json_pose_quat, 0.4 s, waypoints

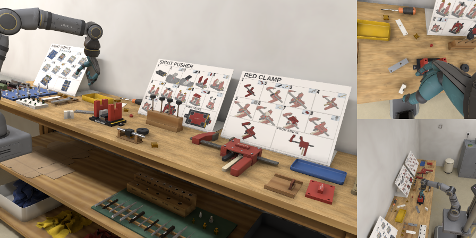R 443 -80 182, -35 58 -73, 56 -50 -66, 39, tips 13 4 104, 13 74 105, 5 37 62. Base. Camera -455 -1148 422, 81 51 -28, 55 -83 7
{"arm": {"position": [0.443, -0.080, 0.182], "rotation": [0.359, -0.863, -0.350, 0.058], "gripper": 0.039, "thumb": [0.013, 0.004, 0.104], "index": [0.013, 0.074, 0.105], "middle": [0.005, 0.037, 0.062]}, "base": [0.000, 0.000, 0.000]}

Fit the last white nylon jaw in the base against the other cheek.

{"arm": {"position": [0.421, -0.057, 0.126], "rotation": [0.133, -0.937, -0.304, 0.106], "thumb": [0.013, 0.005, 0.104], "middle": [0.005, 0.036, 0.061]}}
